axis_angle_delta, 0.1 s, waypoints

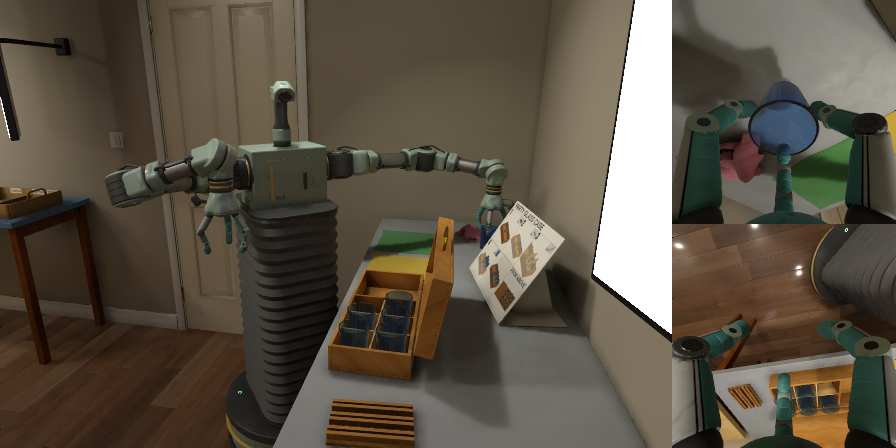R 400 -298 259, 1 0 -100, -17 99 0, 86, tips 0 -51 146, 44 25 146, -44 26 146. L 259 782 100, 0 0 -100, 63 -78 0, 67, tips 0 41 146, 37 -21 146, -36 -21 146. Base. Camera 1571 -531 670, -86 41 -29, 43 90 -1

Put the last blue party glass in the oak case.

right position: 0.0 0.0 0.0; rotation: 0.45 0.59 0.67 0.6; gripper: 8.7; thumb: 0.0 0.0 0.0; index: 0.1 -0.1 0.0; middle: 0.0 0.0 0.0
left position: -1.0 -6.6 3.6; rotation: -0.01 0.01 -1.00 5.8; gripper: 5.2; thumb: 0.0 -1.8 -0.5; index: -2.4 1.4 -0.8; middle: 2.3 1.3 -0.8
base: 0.0 0.1 -0.1
